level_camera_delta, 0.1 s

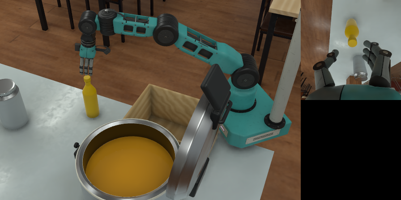R -286 1020 1293, -14 99 1, -4 0 -100, 57, tips 0 -37 122, 19 35 123, 0 35 123, -19 35 123. Camera 1302, -1 69 73, 100 1 0

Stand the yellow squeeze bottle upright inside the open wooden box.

R499510499500500500492t500505500i500496500m500496500r500496500
